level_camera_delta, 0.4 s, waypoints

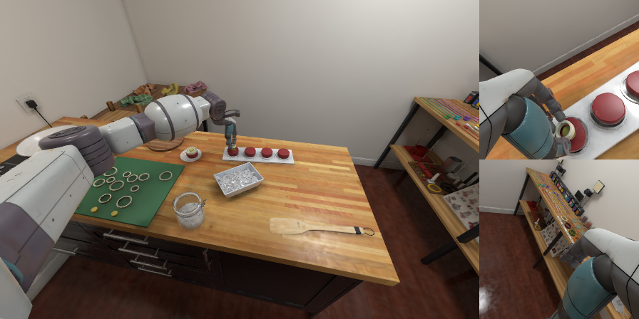R 644 218 147, 0 100 0, 85 0 53, 119, tips 21 -14 152, 30 130 154, 6 130 155. L -43 553 754, 8 98 -20, -20 -18 -96, 22, tips 22 -34 153, 30 -82 154, 5 -71 155. Base. Head 12 41. Camera 1525, 0 66 75, 100 0 0

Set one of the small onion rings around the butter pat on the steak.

R500500500t500500500 L501502496508500503485t500497499i500502499m500502499 B500500500
